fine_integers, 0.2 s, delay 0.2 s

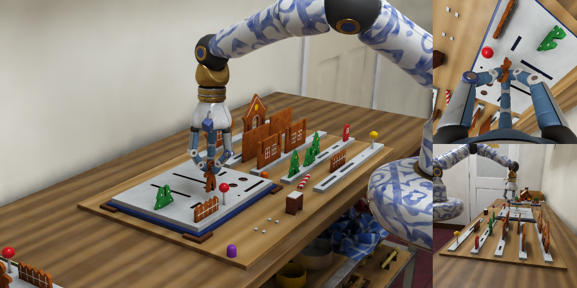R 568 45 885, -1 9 -100, 92 -39 -4, 2, tips 0 -12 145, 5 5 143, -6 5 143. Camera 314 1274 1397, 18 -92 -34, -98 -20 1
56793,4465,88515,-25561,-16855,-663,164,0,-1194,14489,486,502,14262,-555,510,14274

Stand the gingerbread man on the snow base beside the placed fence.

59145,8747,87107,-25577,-16655,-827,604,0,523,13467,-1221,-679,12941,1113,-666,12910
